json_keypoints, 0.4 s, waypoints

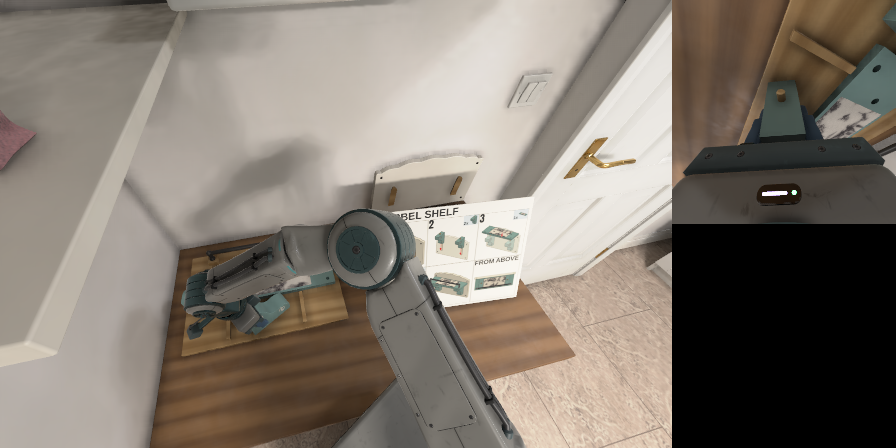R -3 551 52, 27 1 -96, -5 100 0, 40. Base. Head 50 50. Camera -27 207 762, 41 49 -77, 76 -65 0
{"arm": {"points": [-35.2, 549.2, 167.6, -1.1, 521.0, 52.1, -4.1, 580.7, 52.1]}, "base": [0.0, 0.0, 0.000], "head": [0.868, 0.880]}

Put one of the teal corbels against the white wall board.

{"arm": {"points": [-34.3, 550.4, 163.6, -0.5, 513.4, 48.2, -4.5, 589.1, 47.6]}, "base": [0.1, 0.0, 0.000]}
